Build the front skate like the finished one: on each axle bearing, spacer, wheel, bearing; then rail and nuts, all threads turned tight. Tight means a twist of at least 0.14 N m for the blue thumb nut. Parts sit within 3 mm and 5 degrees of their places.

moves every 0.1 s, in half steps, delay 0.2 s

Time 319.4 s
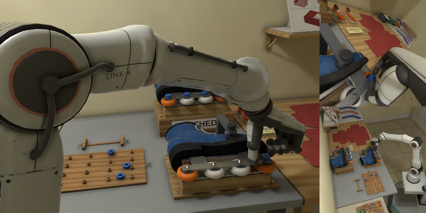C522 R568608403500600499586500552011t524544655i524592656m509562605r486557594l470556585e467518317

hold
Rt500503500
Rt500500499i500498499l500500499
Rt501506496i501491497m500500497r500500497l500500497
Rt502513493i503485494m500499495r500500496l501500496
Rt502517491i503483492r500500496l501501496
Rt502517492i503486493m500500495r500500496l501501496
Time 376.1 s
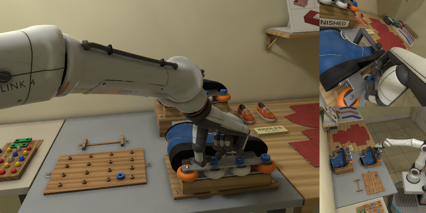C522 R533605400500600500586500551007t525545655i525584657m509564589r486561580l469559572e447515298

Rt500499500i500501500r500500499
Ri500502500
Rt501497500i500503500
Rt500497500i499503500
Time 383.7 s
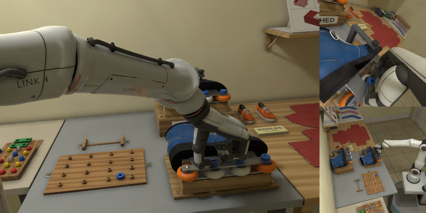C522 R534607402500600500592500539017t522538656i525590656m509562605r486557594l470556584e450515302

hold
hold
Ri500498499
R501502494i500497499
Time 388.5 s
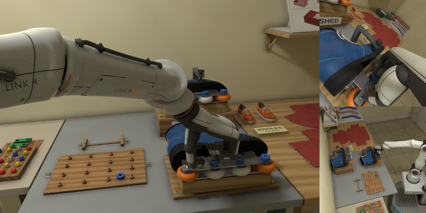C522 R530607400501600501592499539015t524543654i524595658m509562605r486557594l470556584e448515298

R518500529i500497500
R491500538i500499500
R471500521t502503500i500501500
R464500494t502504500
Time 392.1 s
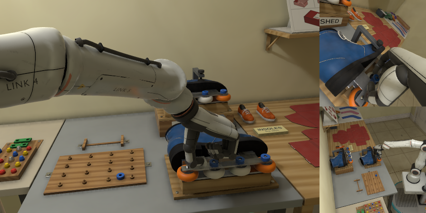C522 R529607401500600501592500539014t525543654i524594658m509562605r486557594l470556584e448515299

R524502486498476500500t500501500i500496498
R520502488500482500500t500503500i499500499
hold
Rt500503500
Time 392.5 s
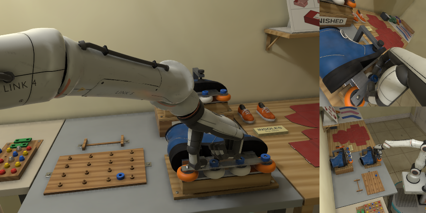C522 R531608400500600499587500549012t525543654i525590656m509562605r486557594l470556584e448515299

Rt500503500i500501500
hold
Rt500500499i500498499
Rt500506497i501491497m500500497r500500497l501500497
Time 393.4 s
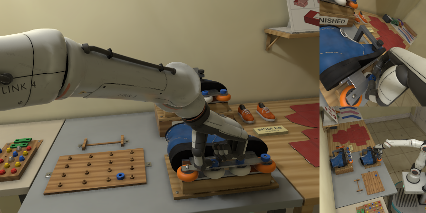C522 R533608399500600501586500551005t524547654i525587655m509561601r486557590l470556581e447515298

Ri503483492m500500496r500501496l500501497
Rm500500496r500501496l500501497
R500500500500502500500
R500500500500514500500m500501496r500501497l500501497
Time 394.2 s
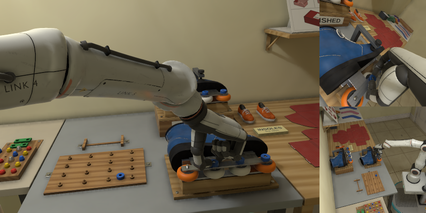C522 R532608400500600500591500542005t522548654i525587655m509562590r486559581l469559573e448515299

R499502496500534500500
R500502498498534502500
R498502498498534502500
R498502498498526500500
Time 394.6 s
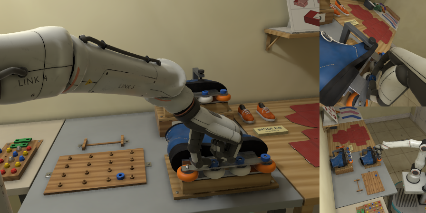C522 R532607400501600501598499519006t522548654i525587655m509564589r486560580l469559573e450515302

R499502496498516500500
R499502496500512500500
R498502498500512502500
R498502498500512502500t508519490i503484492r500501499
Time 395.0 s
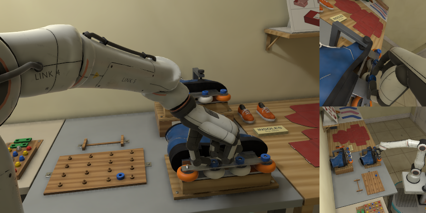C522 R532607399501600500600499500006t521548654i525587655m509564589r486560580l469559573e452515306

R498502498498512500500
R498502498498512500500
R498502500500512502500
R498502500500512502500
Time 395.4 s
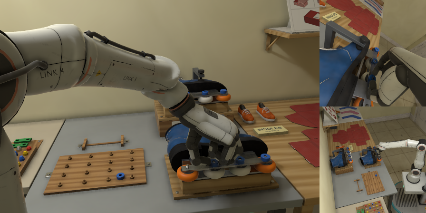C522 R532607399501600500600499492006t521548654i525587655m509564589r486561579l469559572e453515308

R498502500500512500500
R500500500500498500500
hold
hold
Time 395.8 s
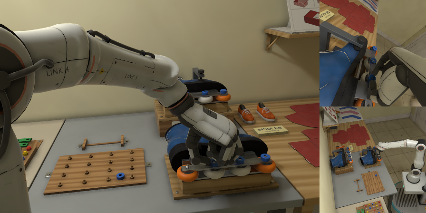C522 R532607399501600501599499484006t521548654i525587655m509564589r486561579l469559572e454515310

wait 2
R500500500500502500500t507516492i502487494
Rt503507497i501494498
Rt500499500i500501500
hold
Rt500498500i500502500
Rt501498500i500502500
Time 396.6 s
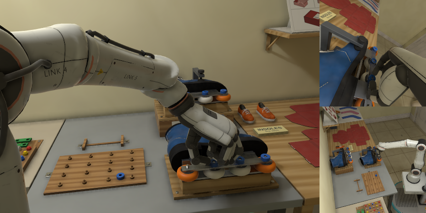C522 R532607399501600501599499487007t521547654i525587655m509564589r486561579l469559572e454515309

Rt500496500i499504500
Rt500496500
Rt500497500m500499502r500499501l500499501
Rt502498500i500500501m500499508r500500505l501497504
Ri500500501m500497510r500498505l500498504
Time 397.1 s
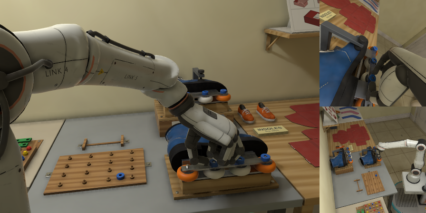C522 R532607399501600501599499486013t521543654i525591655m509564589r486561579l469559572e454515309

R500488500t502499500m500498511r500497509l501498508
R498474500t502498500i500501500m499500508r500499506l501500505
R478462504500496500500t501497500i499503500m499500506r500500505l501500503
R453458511500490500500r500500503l500500502
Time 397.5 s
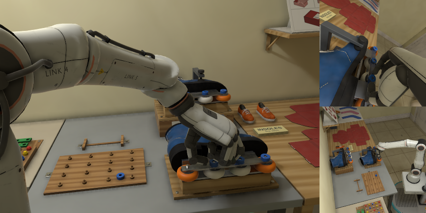C522 R532607399501600501599499486014t523541654i525592656m509561599r486558586l469557577e454515309

R426462519500480500500m500500502r500500503l500500502
R409470525498470500500r500500503l500500502
R397480527498466502500r500499502l501500502
R392486530500464502500
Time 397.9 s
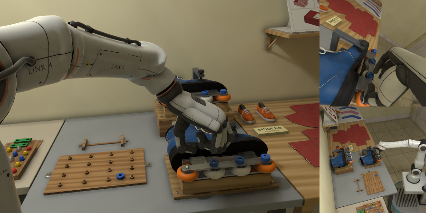C522 R523598402501600501600499494018t524539654i524595656m509561605r486558591l469556582e451515304

R392494530500464502500l501499501
R395502527501464504500l500499501
R397520527501464504500
R403540526501464504500
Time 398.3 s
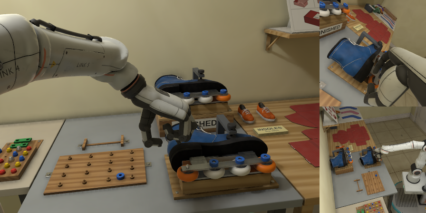C522 R498595409502600500597498523019t524538654i524595656m509562605r486557594l470556584e450516295

R413562524499464504500
R425574522501464504500
R436578518501466504500
R444574514501470504500
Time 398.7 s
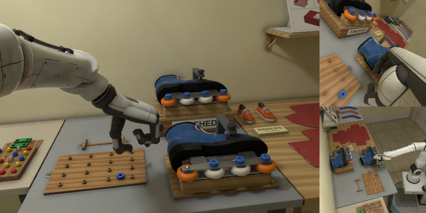C522 R480603414501600499589499545019t524538654i524595656m509562605r486557594l469555585e451516294

R457564510503480504500
R471552507502490502500
R484534503500496502500
hold
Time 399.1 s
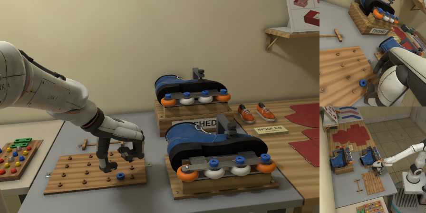C522 R468618417501600499578500563019t524538654i524595656m509562605r486557594l469555585e451515297

hold
hold
R502510500
R502520500
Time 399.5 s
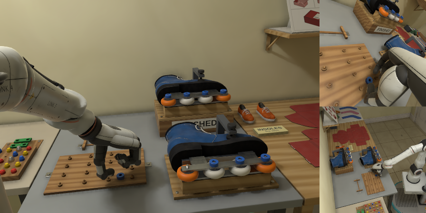C522 R465623418500600499577500564019t524538654i524595656m509562605r486557594l469555585e451515299

R502520500
R500514500
R500508500
hold
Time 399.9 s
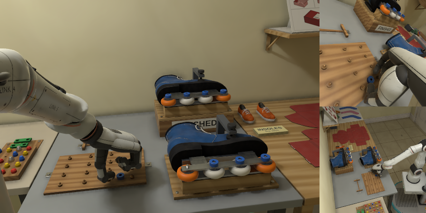C522 R466626418500600499576500564019t524538654i524595656m509562605r486557594l469555585e451515301

hold
Rt500503500i500498500
Rt501505500i501495500
hold
Rt500503500i500495500
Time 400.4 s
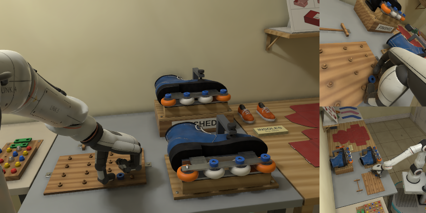C522 R466627418500600499577500564018t524539654i524595656m509562605r486557594l469555585e451515302

Ri500495500
hold
Rt500502500i501495500
Rt500503500i501495500
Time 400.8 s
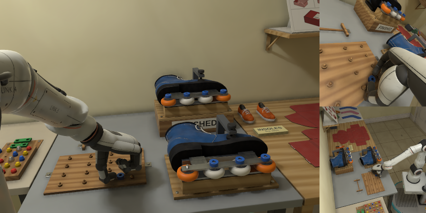C522 R466627418500600499577500564011t524544654i525589656m509562605r486557594l469555585e451515302

Rt500503500i500495500
Rt500503500i500495500
Rt500501499i500498499
Rt501505497i501494496m500500497r500501497l501501497
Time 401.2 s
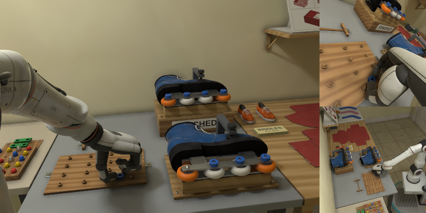C522 R466627418500600499576500564007t524545655i525585657m509562605r486557594l469555585e451515302

Rt501509496i502491495m500500495r500500496l501501496
Rt501510496i502491495r500500496
Rt501511496i502490495m500500495r500500496l501501496
Rt501510496i501491496m500500496r500500496
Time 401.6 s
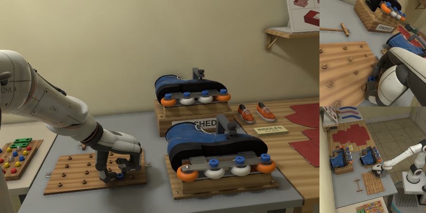C522 R466627418500600499577500564007t524545654i525584657m509562602r486557591l470556582e451515302

Rt501507498i501494498m500500496r500500496l501501497
Rt501506498i501495498m500500496r500501496l500501497
Rm500500496r500501496l500501497
Ri501494497m500500496r499501496l500501497
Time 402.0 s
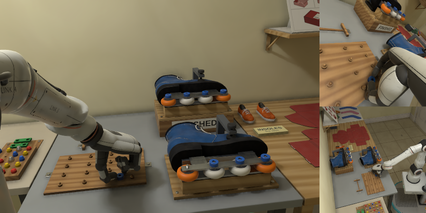C522 R466627418500600499577500564007t524545655i525584657m509562597r486557586l470557578e451515302

R502498500m500501496r499501497l500501497
R502494500r499501497
R502488500t500506498m500502498r500502498l500501498
R502480498
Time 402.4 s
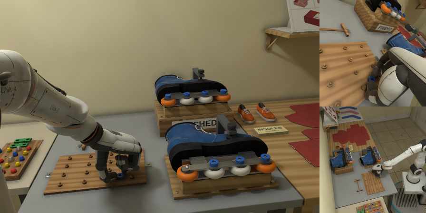C522 R466627418500600499576500564007t525545655i526584657m509562592r486558582l470559574e451515302

R509468494
R521456490m500500499r499502499
R542442482
R559432475502502500500
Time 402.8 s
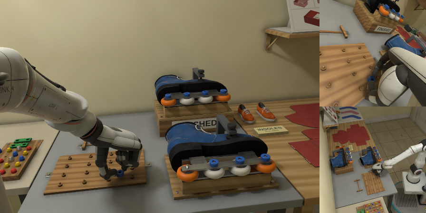C522 R466623417500600499576500564008t524545655i526584657m509564590r486560580l469560572e451515299

R570426469502504500500
R574426468500504500500t501507497i501493497
R577430468500504500500t501509496i501492496
R583438465500506498500i501491496
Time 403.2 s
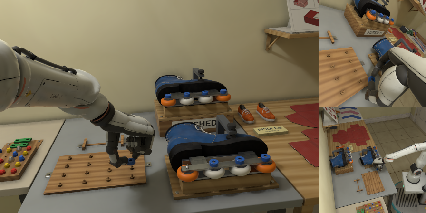C522 R478609413500600501577500563007t524545655i526584657m509564589r485561579l469560572e450516288

R589458462t501511495i502490495
R592478459500504498500
R585498462500504498500
R572512469500504498500
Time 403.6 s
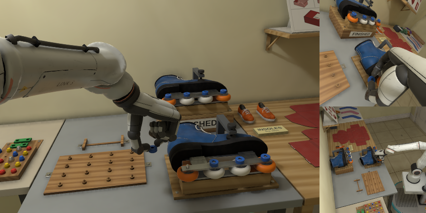C522 R497596404499600501579500561007t524545655i525584657m509564589r485561579l469560572e443518282

R553524480
R536528487
R517520495
R506506499500502498500
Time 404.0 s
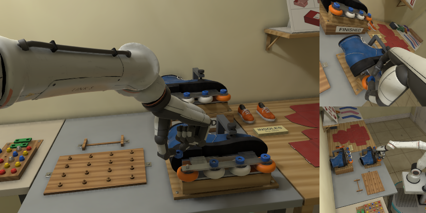C522 R510598399498600501580501560007t524545655i526584657m509564589r485561579l469560572e441518284

hold
Rt501508497i501492497
R500500498500500498500t501505498i501495498
R504508499
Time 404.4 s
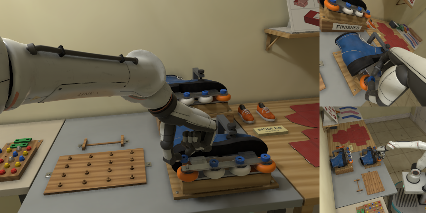C522 R513601398499600501581500559007t524545655i526584657m509564589r485561579l469560572e441518285

R508514501
R510514500
R508510499
R506510499
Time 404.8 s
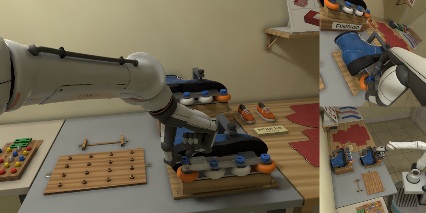C522 R513602398500600500581500559007t524545655i526584657m509564589r485561579l469560572e441517286

R504510499
R502508500
R500506498
Rt501506498i501492496
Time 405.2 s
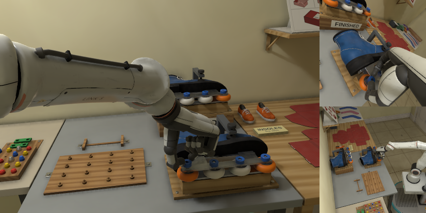C522 R515604398500600500581500559007t524545655i526584657m509564589r485561579l469560572e441517287

Ri501491496
Rt501508498
Ri502489495
Rt501510497i502488494
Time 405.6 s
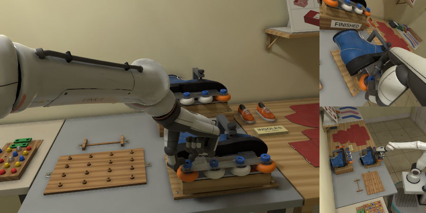C522 R515605398500600501581500559007t524546654i525585658m509564589r485561579l469560572e441517287

R500500500
R500494500
hold
R498498498t500503499i502490495
R498504498t500503499i501495498
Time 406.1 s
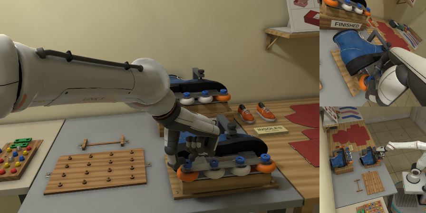C522 R515604398500600500581500559000t525552652i525584658m509564589r485561579l469560572e442517287

R500506500t499494503i499505504m500499504r500499503l501498503
R500504500t499500503i499500504m500498517r500496515l501496513
Rt499501503l501496512
Rt500504501
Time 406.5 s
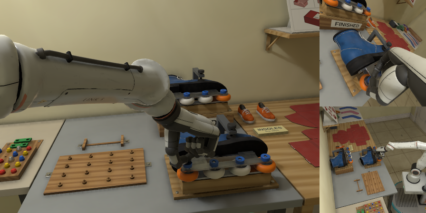C522 R515605398500600500581500559000t525555652i527575653m509563589r485561580l469559573e442517287

Rt500505500i500499501
R500504498t500501499
Rt501504498i501496499m500501498r500501497l501501498
Rt501508496i501492496m500499495r500500496l501501496
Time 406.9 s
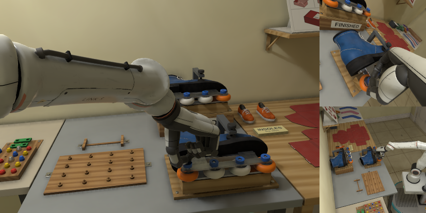C522 R515604398500600501581499559000t524556654i527575656m509561605r486557594l469555585e442517287

Ri501492496m500500497l501500497
R500500498t500501498i500500498r500500499l501500499
R500496498500504500500t500490500i499512501m500500503r500500502l500500502
R500496500500514500500t500484501i498518501r500500503
R498498500500524500500i498516502m499500503r500500503l500500503
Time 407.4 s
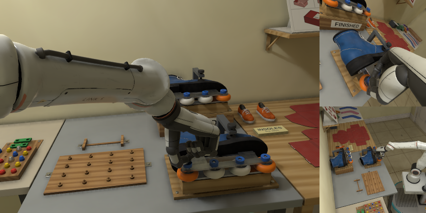C522 R515604398500600501581500558000t524555653i527576655m509561602r486557591l470556582e442517287

R498500500498530500500m500501502
R500500500500528500500t500498500
hold
R502504498
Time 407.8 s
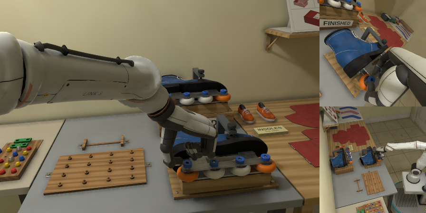C522 R515604398500600501590500543014t524541655i525592657m509562605r486557594l469556585e443517288

R501518496498500500500
R501528494
R499518496
R500504498
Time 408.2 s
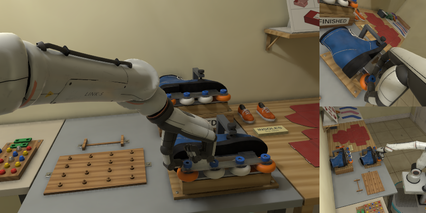C522 R515607398500600500592500539014t524542654i525592657m509562606r486557594l469556585e444516289

hold
hold
R495500483
R494500469
R515500481
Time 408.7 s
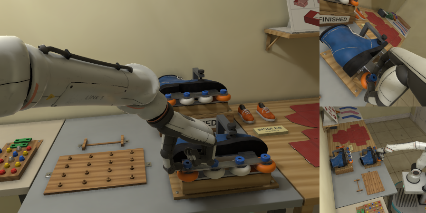C522 R515608397500600500592500540014t524542654i525592657m509562606r486557594l469556585e444516289

R532502510i500498499
R517502540i500499500
R489500551
R467500530t502503499i499503501
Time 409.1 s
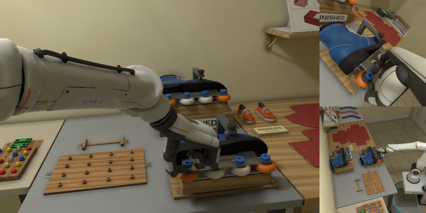C522 R517608395500600501592500540013t524542654i525590656m509562606r486557594l470556585e443517288

R459500499t503506499
R481500463
R513500449t500501500
R535502467
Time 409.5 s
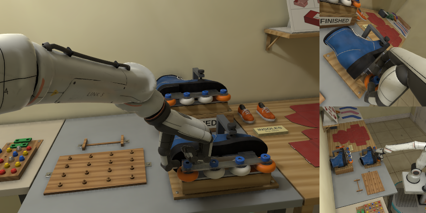C522 R512608400500600500592500539014t524542654i524592656m509562606r486557594l470556585e445516290

R539502501t500499500i501495499
R519500537i500497500
R489500551
R465502533i499502501
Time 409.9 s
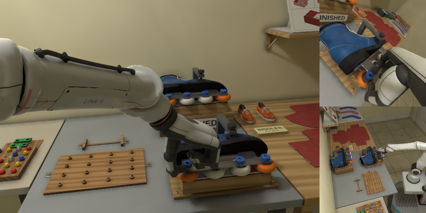C522 R517608395500600501592500540012t524543654i525590656m509562606r486557594l470556585e443517288

R461500499t503506499i500502500
R481500463
R513498449t500501500
R534502465i500496499m499500500
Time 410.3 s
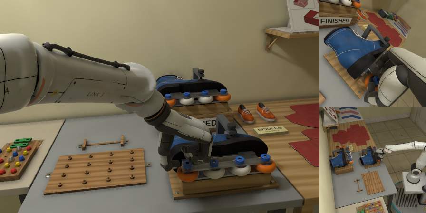C522 R512608400500600500592500539013t524542654i525590656m509562606r486557594l470556585e445516290

R539502501i500494499
R519500537
R489500551
R467500530i500502501
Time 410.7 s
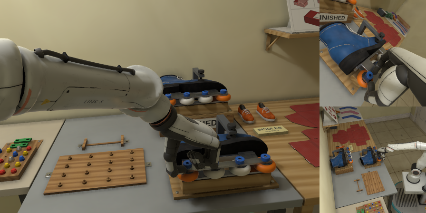C522 R517608395500600501592500540012t525543654i525590656m509562606r486557594l470556585e443517289

R461500497t504506499
R481500463t501502499
R511500449i499501500
R535502467t499499500
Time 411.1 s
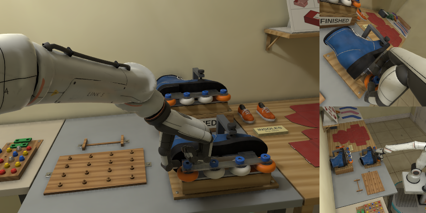C522 R512608400500600500592500539012t524542655i525590657m509562606r486557594l470556585e445516290

R540502499i500495498
R519500537i500497499
R489502551
R465502531t503503500i500502501
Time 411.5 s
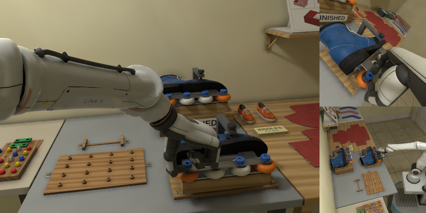C522 R518608395500600501592500540012t524542654i525590656m508562605r486557594l470556585e443517288

R461500499t504506499
R481500463
R513498449t500501500
R535500467t500499500
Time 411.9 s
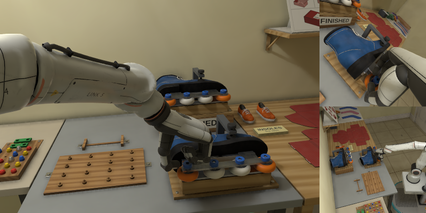C522 R512608400500600500592500539013t524542655i525590656m508562606r486557594l470556585e445516290

R539502501i500494499
R519500537t500499500
R489500549i499501500
R467502530t502504500
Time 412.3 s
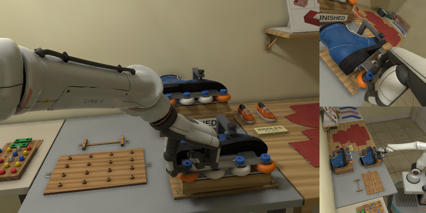C522 R517608395500600501592500540012t525542654i525590656m508562606r486557594l470556585e443517289

R461500497t503506499
R481500463t501502499
R511498449
R534502465
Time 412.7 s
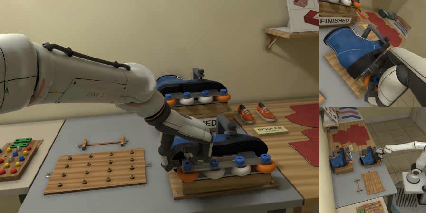C522 R512608400500600500592500539013t524542655i525591656m508562606r486557594l470556585e445516290

R541502501i501494499
R519500537t499500501
R489500551
R465502533t502503500i499502501
